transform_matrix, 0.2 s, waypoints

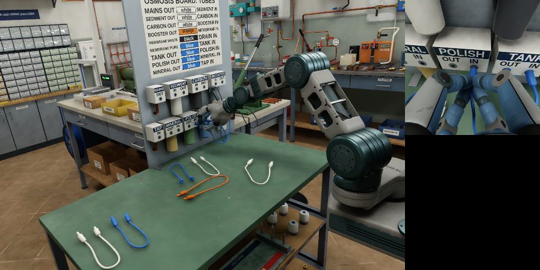R 743 74 155, 84 9 -53, -30 -74 -60, 1, tips 0 -11 157, 12 0 157, 0 9 160, -12 0 159. Base. Camera -133 903 538, 69 -64 -34, -70 -71 -8
matrix: 0.447 -0.304 0.841 0.743 -0.665 -0.742 0.085 0.074 0.599 -0.597 -0.534 0.155; gripper: 0.001; thumb: 0.000 -0.011 0.157; index: 0.012 0.000 0.157; middle: 0.000 0.009 0.160; ring: -0.012 0.000 0.159
base: 0.000 0.000 0.000

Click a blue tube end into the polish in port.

matrix: 0.445 -0.302 0.843 0.745 -0.665 -0.742 0.085 0.075 0.600 -0.598 -0.531 0.155; gripper: 0.008; thumb: 0.000 -0.017 0.157; index: 0.017 0.000 0.157; middle: 0.000 0.015 0.157; ring: -0.016 0.000 0.157
